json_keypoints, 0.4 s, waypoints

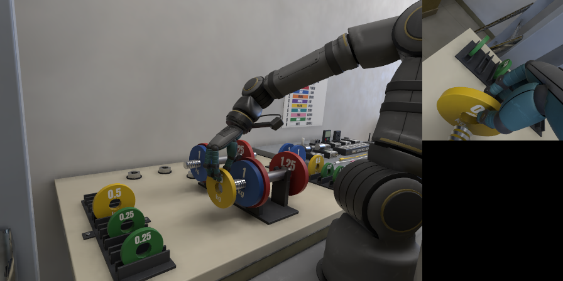R 331 113 127, 0 2 -100, 5 100 2, 6, tips 12 29 104, 21 47 106, 7 49 106. Base. Camera -88 439 301, 80 -57 -18, -57 -82 4
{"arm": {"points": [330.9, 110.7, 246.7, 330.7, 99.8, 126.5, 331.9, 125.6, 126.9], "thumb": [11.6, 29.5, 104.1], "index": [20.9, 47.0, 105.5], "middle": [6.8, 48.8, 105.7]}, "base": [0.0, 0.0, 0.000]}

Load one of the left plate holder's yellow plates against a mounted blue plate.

{"arm": {"points": [330.8, 98.4, 247.6, 330.1, 92.8, 127.3, 332.5, 112.6, 128.0], "thumb": [14.3, 50.0, 95.7], "index": [18.0, 36.4, 101.3], "middle": [5.2, 38.9, 101.0]}}
